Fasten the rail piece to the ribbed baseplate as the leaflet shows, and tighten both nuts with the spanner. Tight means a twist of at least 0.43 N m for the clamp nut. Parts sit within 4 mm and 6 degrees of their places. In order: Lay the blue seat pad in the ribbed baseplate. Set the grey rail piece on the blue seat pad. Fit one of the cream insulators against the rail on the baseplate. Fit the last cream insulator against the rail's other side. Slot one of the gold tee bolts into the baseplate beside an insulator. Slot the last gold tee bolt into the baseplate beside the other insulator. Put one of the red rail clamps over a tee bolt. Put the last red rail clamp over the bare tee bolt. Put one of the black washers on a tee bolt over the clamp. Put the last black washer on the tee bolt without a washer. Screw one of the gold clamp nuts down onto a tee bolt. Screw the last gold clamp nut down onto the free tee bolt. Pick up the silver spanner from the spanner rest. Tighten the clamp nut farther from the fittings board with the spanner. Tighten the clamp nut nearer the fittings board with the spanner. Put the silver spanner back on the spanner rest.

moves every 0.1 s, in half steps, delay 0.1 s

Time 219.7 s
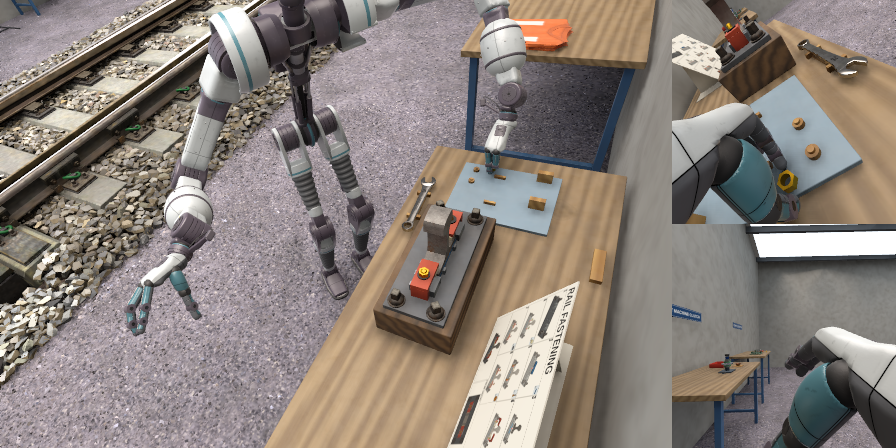C545 R359710391514560422438443445119t521486652i530630654m506630655e326724550 L601769564501600500546500589021t521471653i522414655m509446593e602636664

Lt500497500i500505500
Li500505500
Lt500497500i501505500
Lt500497500i501505500
Lt500497500i501505500
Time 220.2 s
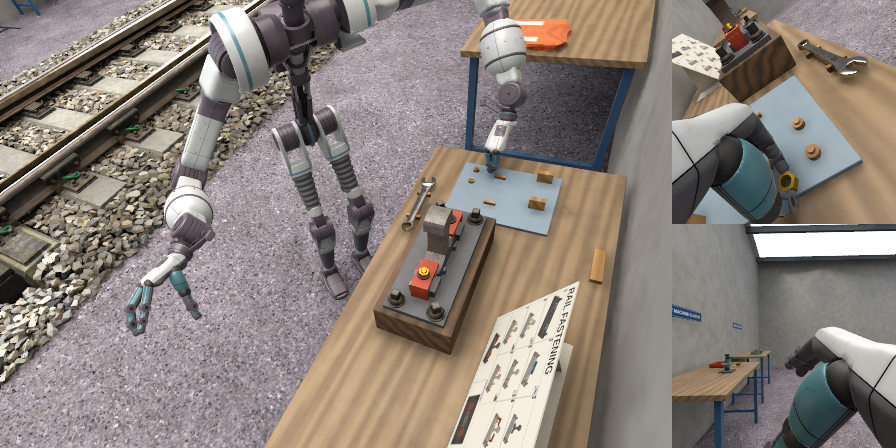C545 R359710391514560422438443445119t521486652i530630654m506630655e326724550 L601769564501600500546500589012t521466653i523422655m509445593e602636664

Lt500501500i500501500
Lt500497499i500504498m500500499
Lt501492498i501508497m500501496
Lt501488497i501511496
L500498500i501510497m500500496
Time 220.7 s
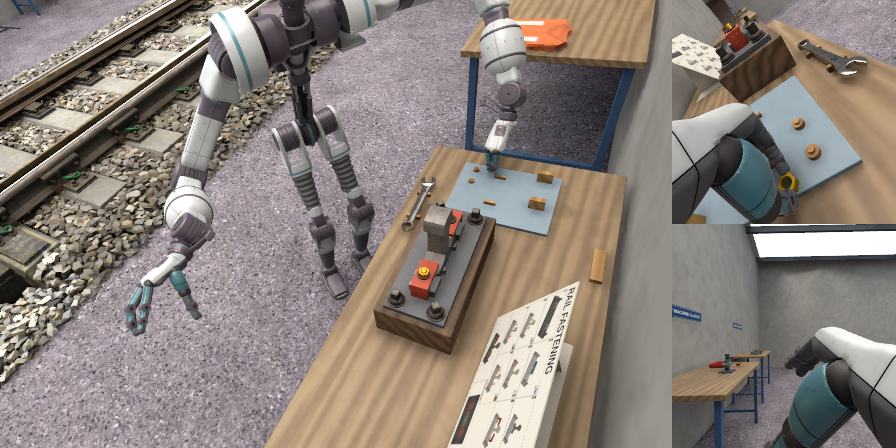C545 R359710391514560422438443445119t521486652i530630654m506630655e326724550 L601769564501600500546500589010t521465653i524425654m509446591e602636664

L500494500m500500496
L500486500m500500496
L500482500m500500496
L500480500m500500496
L500480500
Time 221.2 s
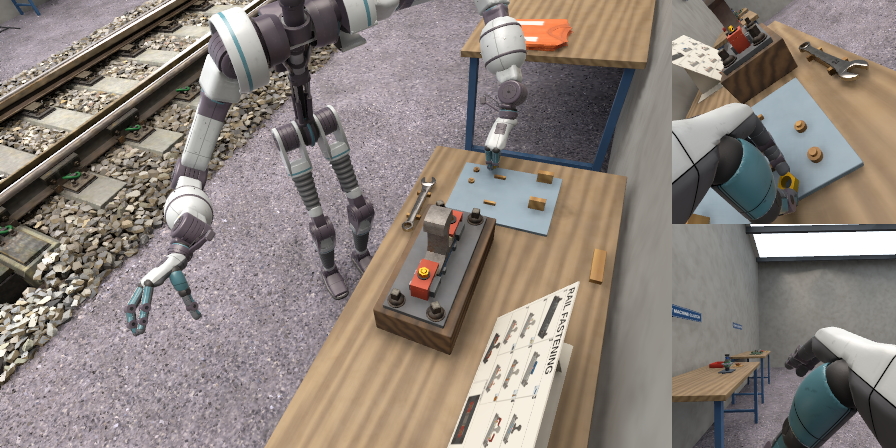C545 R359710391514560422438443445119t521486652i530630654m506630655e326724550 L601766564501600500546500589009t521464652i524425654m509446585e601634665

L500482500m500500496
L501488498
hold
Lt502490498m500499498
L500500500
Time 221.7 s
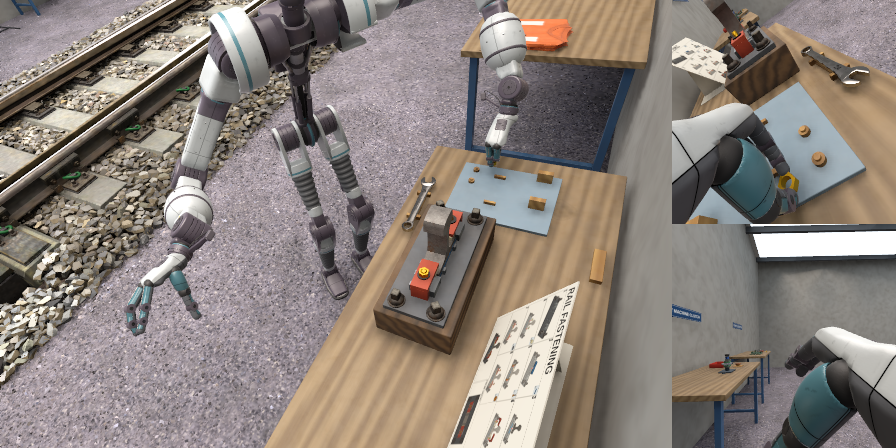C545 R359710391514560422438443445119t521486652i530630654m506630655e326724550 L601762564501600500546500589009t521464652i524425654m509446580e601632667

hold
L499498497500498500500
L491490489498492499500
L484484478496486499500
L482482473497482497500
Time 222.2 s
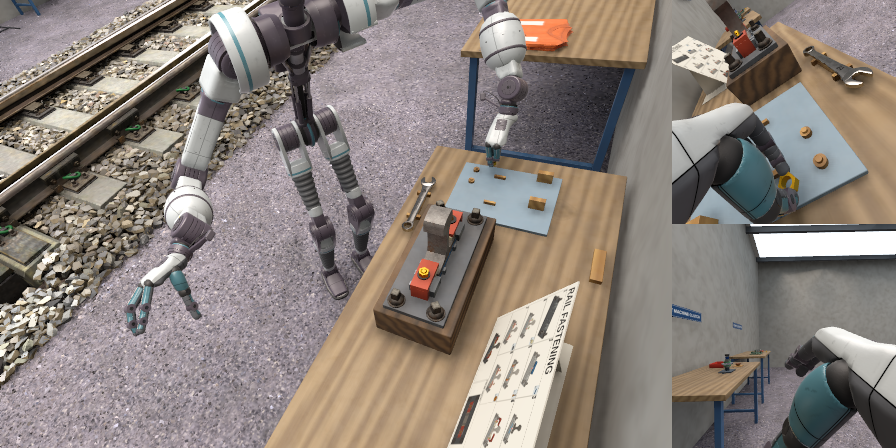C545 R359710391514560422439443445119t521486652i530630654m506630655e326724550 L600762563501600500544500590009t522464653i524425654m509445578e600632667

L482480473497480497500
L482478471494480498500
L481480470494480498500
L480480472496480499500
L481480470494480498500
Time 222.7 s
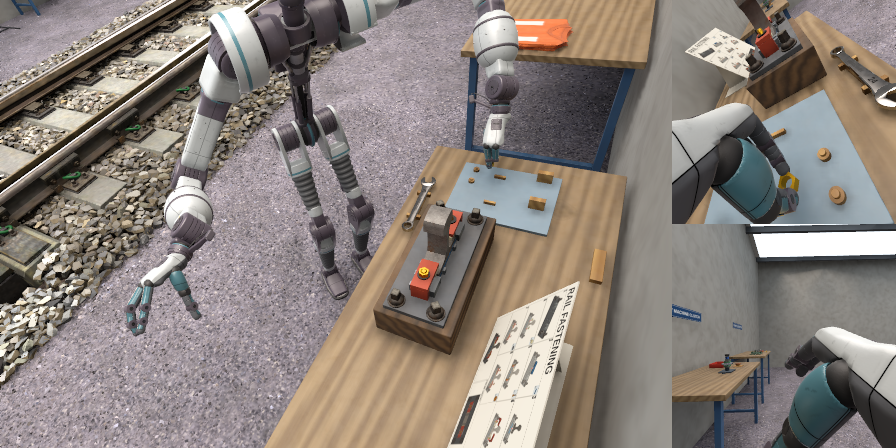C545 R359710391514560422438443445119t521486652i530630654m506630655e326724550 L596757555504600496527503596009t522464653i524425654m509445578e600631668

L482482473494482498500
L482482473494482500500
L484482473494482500500
L484482473494482498500
L484482473496482499500
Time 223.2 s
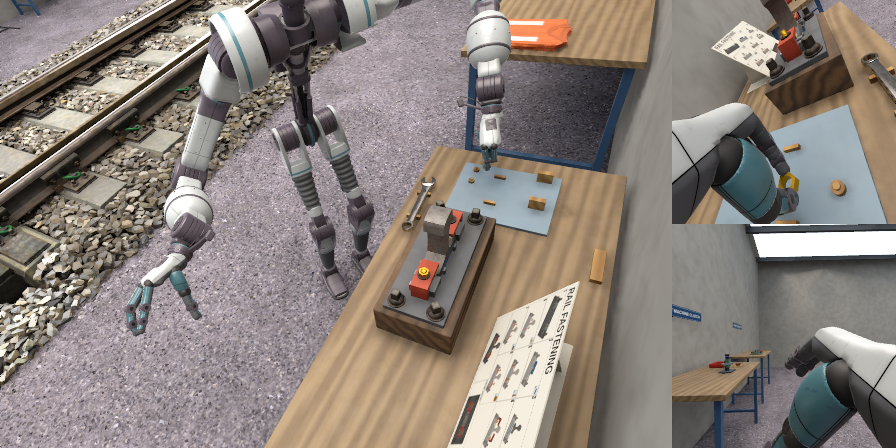C545 R359710391514560422438443445119t521486652i530630654m506630655e326724550 L591751547505600492510507599009t522464653i524425654m509445578e600631668

L482482471494482498500
L479478463494476498500
L467470449492466499500
L461464436489460501500
L456460426487454502500e519544439
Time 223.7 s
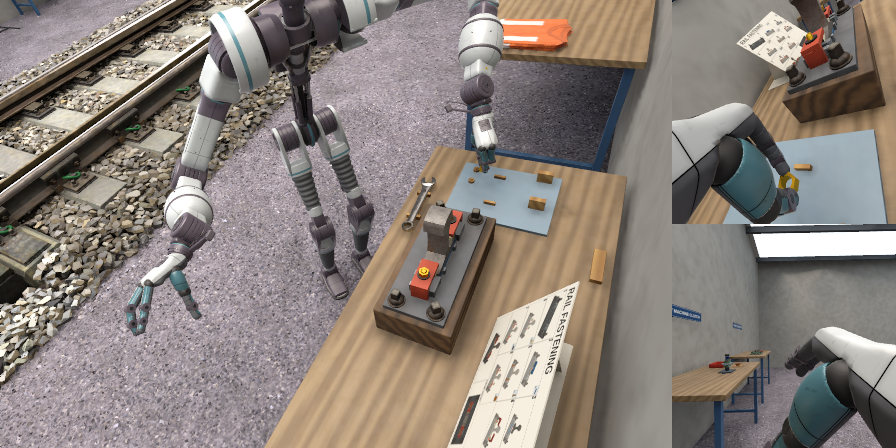C545 R359710391514560422438443445119t521486652i530630654m506630655e326724550 L585745537509599489488512599009t522464653i524425654m509445578e602635664

L444454409488444504500e527560403
L437450394489436507500e529576364
L437460394495438509500
L442464398501442511500
L442470402505444510500
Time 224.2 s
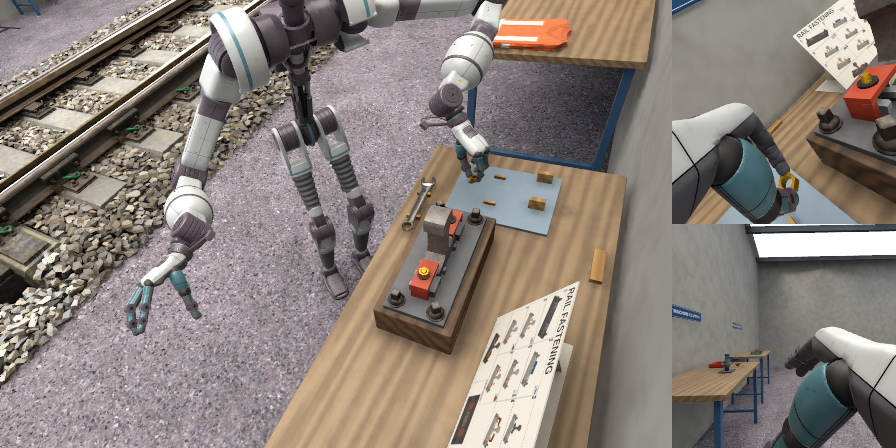C545 R359710391514560422438443445119t521486652i530630654m506630655e326724550 L571733512510598483440519578009t522464653i524425654m509445578e608651636

L442474404509444511500e482566312
L440476403511444512500e472532302
L439476401511444512500e465492294
L441478402511446510500e453470302
L447482412513452506500e447472332
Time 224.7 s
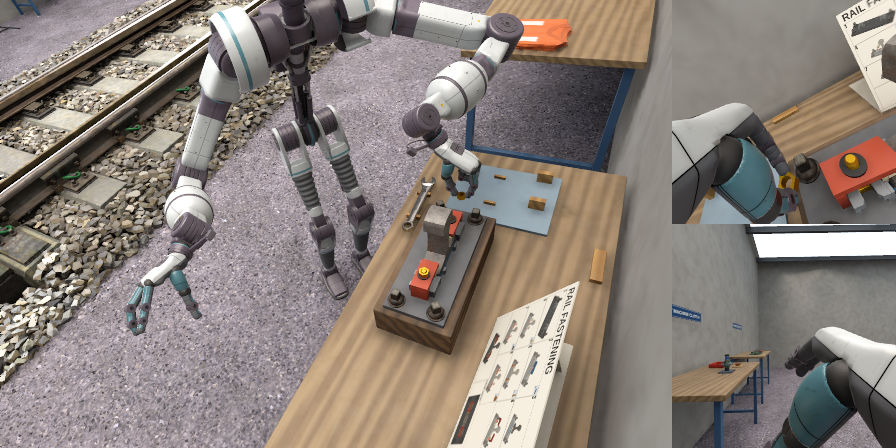C545 R359710391514560422438443445119t521486652i530630654m506630655e326724550 L555726486504600492407507537009t522464653i524425654m509445578e603662587

L457484428511460506500e448472368
L472498457507474504500e463478416
L486498478504486501500e481482458
L496502494e491492482
hold
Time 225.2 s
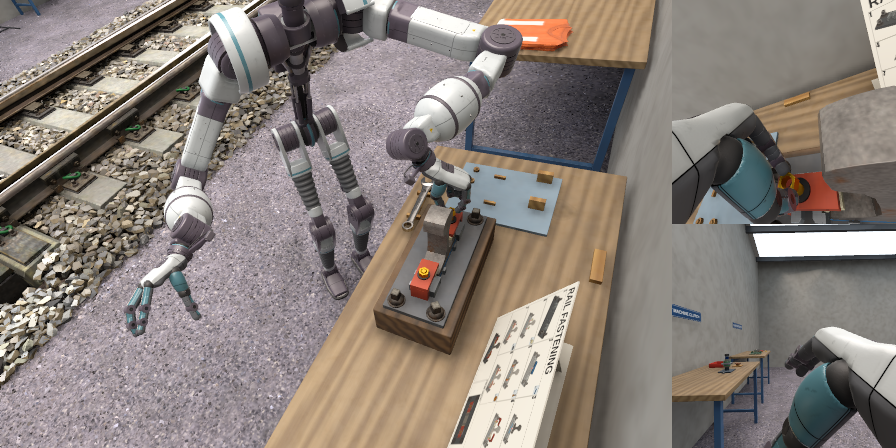C545 R358710390514561422438443445119t521486652i530630654m506630655e326724550 L545724470501600500400501507009t522464653i524425654m509445578e593656558

hold
hold
L498500499e501492498
L498502499e502484494
L501504498e500480494
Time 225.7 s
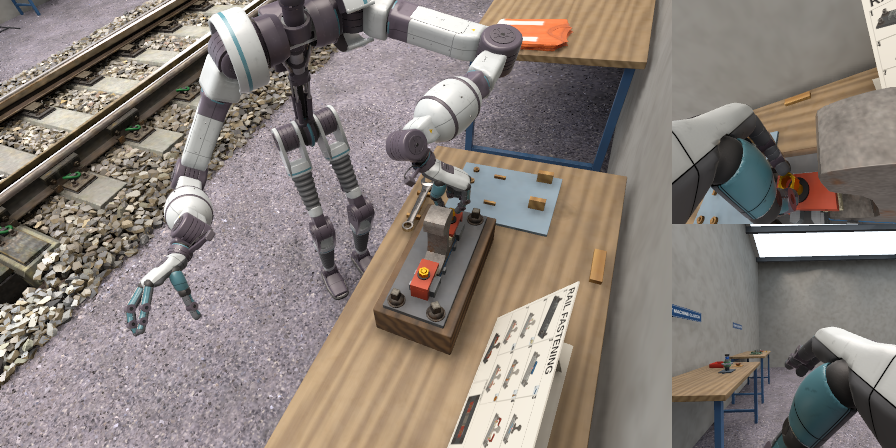C545 R359710391514560422438443445119t521486652i530630654m506630655e326724550 L545724470501600500400501507009t522464653i524425654m509445578e593655557

L501508498e500482494
L499508497e500482494
L498512499t501489498i502509498e500486494
L501506498499500502500e502482494
L500504500e501482496
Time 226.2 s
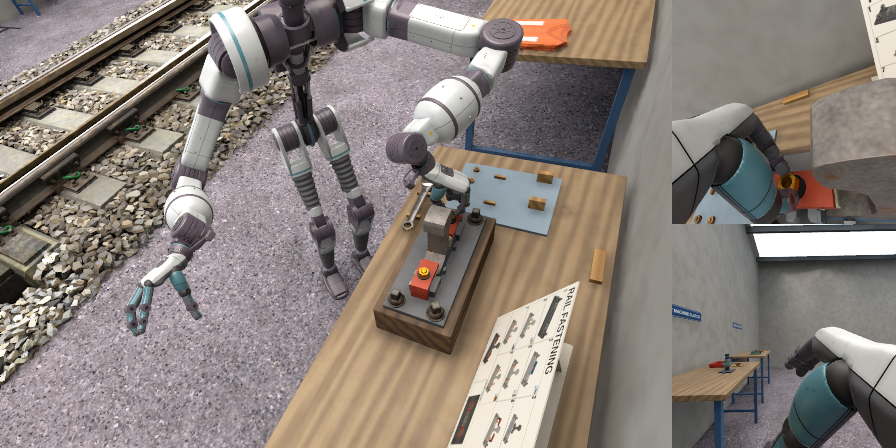C545 R359710391514560422438443445119t521486652i530630654m506630655e326724551 L545726470501600500400501507009t522464653i524425654m509445578e593650555

hold
hold
hold
hold
L501502498500528500500
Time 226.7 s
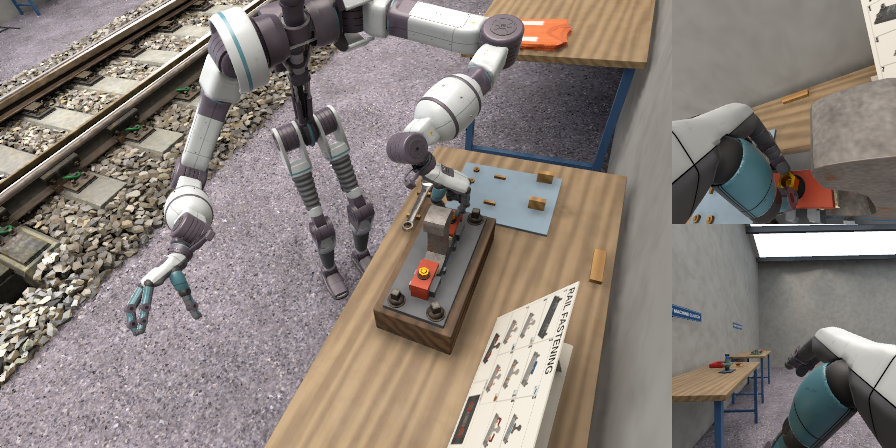C545 R359710391514560422439443445119t521486652i530630654m506630655e326724551 L545726470500600500400500507008t521463653i525424655m509445578e593648555

L499500497500558500500e527474539
L500500500500570500500
L501500498499566502500t501493498i500508498
L501500498499542502500t500498499i500503499e521484537
Lt500501500i501500500
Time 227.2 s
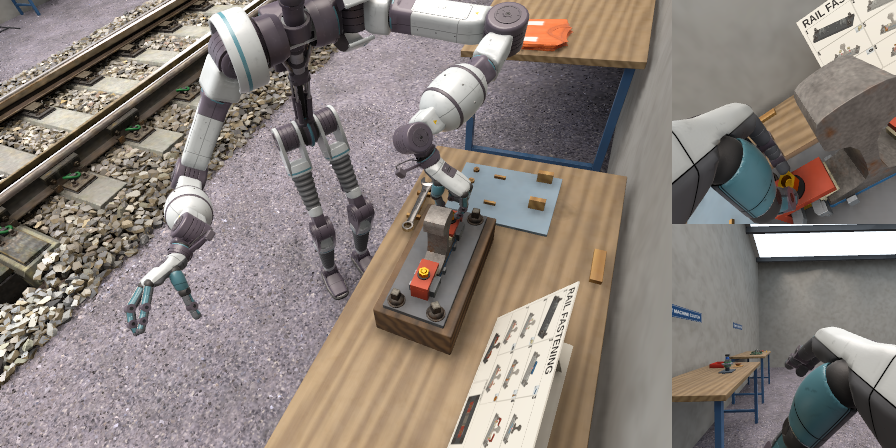C545 R359710391514560422439443445119t521486652i530630654m506630655e326724551 L545726469500600501413500550009t521463653i524424655m509445578e599643564

Li501499500
Li500499500
Lt500501500i500499500
Lt500503500i499497500
Lt500507500i499492500m500501504
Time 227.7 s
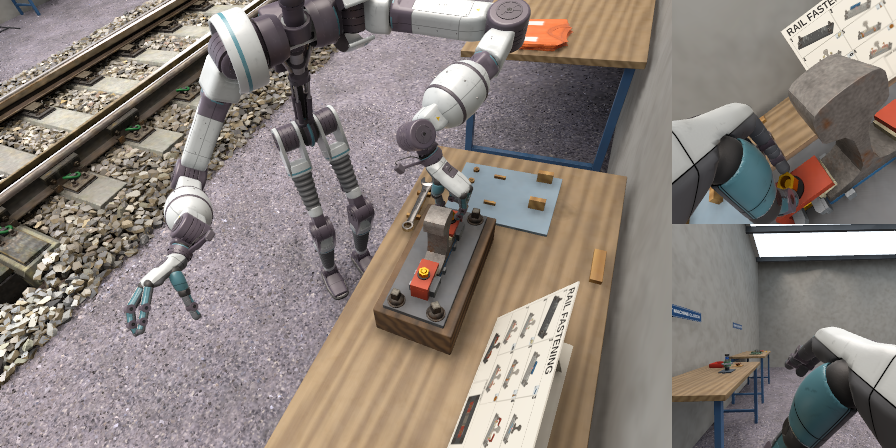C545 R358710391514560422438443445119t521486652i530630654m506630655e326724550 L545726469500600500417499556011t521465653i524422655m509445578e600642565

Lt500509500i498490499m500502508
Lt500505500m500501511
hold
Lm499499506
hold
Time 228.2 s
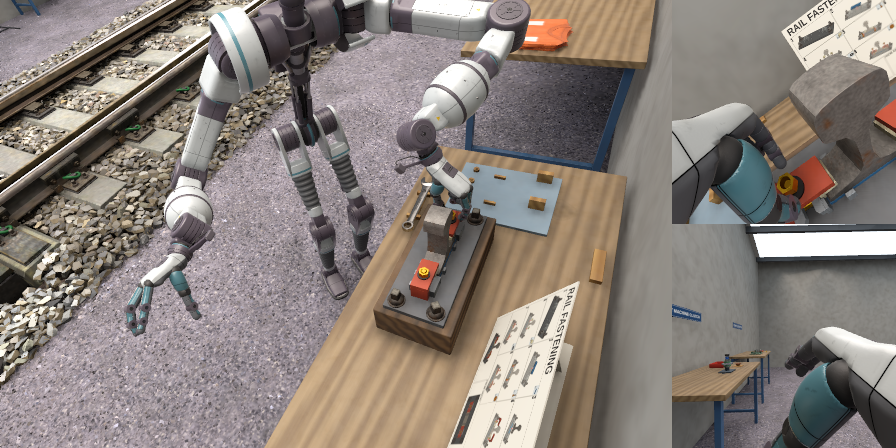C545 R359710391514560422438443445119t521486652i530630654m506630655e326724550 L545726469499600500417499556024t521473653i522412654m509446589e600642565

Lm500500503
hold
hold
L518508502500496500500
L537514502499492497500
L542512502
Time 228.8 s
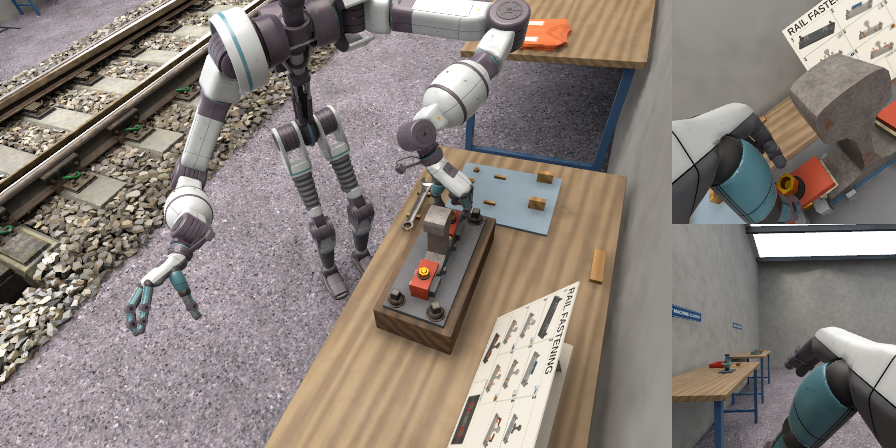C545 R358710391514560422438443445119t521486652i530630654m506630655e326724550 L546727469500600500416500555024t521473653i522411654m509446593e600642566

L535504497
L530500487t501495500
L523500476t502494500e498492495
L510500470t504493500e493492485
L498500468t505493500e489498477
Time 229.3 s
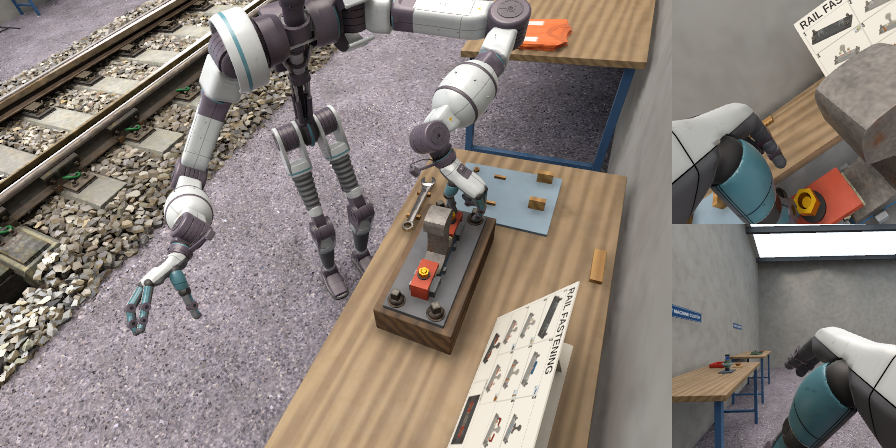C545 R359710391514560422439443445119t521486652i530630654m506630655e326724550 L555728468500600500415500553026t518475653i522411654m509446593e601642569

L482502471e487504470
L472502476t507500500e486504468
L467500487500500500500t506504501
L466500499t504507501
L470502513t501508501
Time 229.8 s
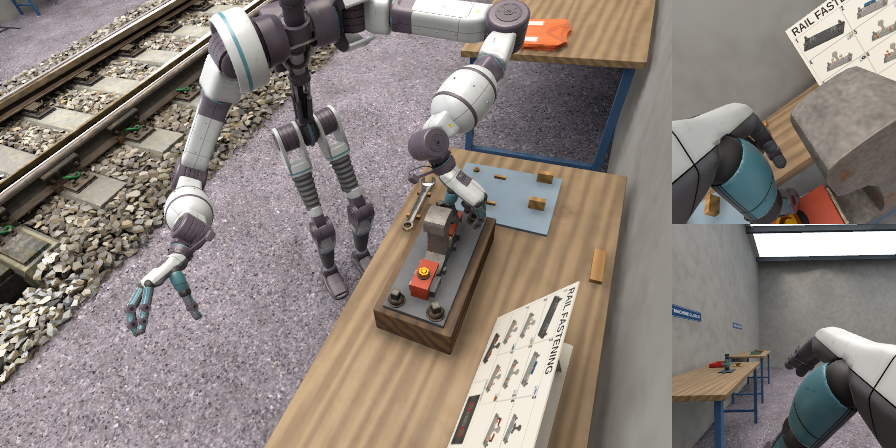C545 R359710391514560422438443445119t521486652i530630654m506630655e326724550 L552728461500600500415500553016t524465652i522411654m509446593e598642563

L478500522t499508501
L488498528t497506500
L500500530t496505500
L514502528t494503500
L524502523t493500500e512492525
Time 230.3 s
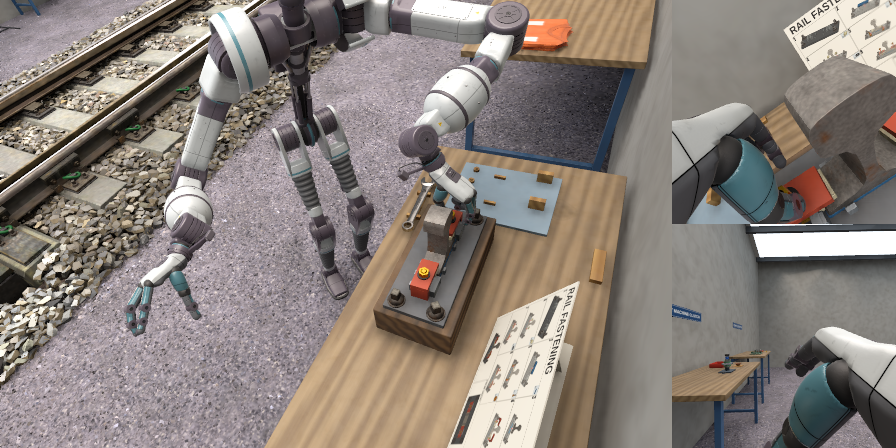C545 R358710391514560422438443445119t521486652i530630654m506630655e326724550 L547728466500600500415501553026t527475653i522411654m509446593e599644564

L530502512t493496499
L534500501t495494499
L530502487t497492499
L523500476t500492499
L510500470t503492500
